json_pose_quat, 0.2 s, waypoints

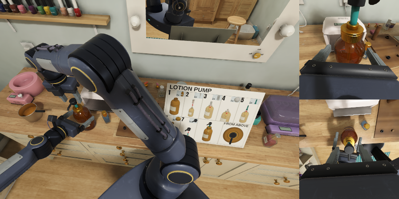R 546 -62 234, 0 0 -100, -74 -67 0, 56. L 546 -62 106, 39 -86 -34, -91 -41 0, 104. Base. Head -42 53. Camera 30 -50 750, 45 -41 -80, -67 -74 0
{"right": {"position": [0.546, -0.062, 0.234], "rotation": [0.001, 0.913, -0.407, -0.001], "gripper": 0.056}, "left": {"position": [0.546, -0.062, 0.106], "rotation": [0.313, 0.687, -0.443, 0.484], "gripper": 0.104}, "base": [0.000, 0.000, 0.000], "head": [-0.738, 0.920]}

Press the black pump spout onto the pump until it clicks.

{"right": {"position": [0.543, -0.065, 0.274], "rotation": [0.001, 0.913, -0.407, 0.000]}, "left": {"position": [0.532, -0.033, 0.119]}}
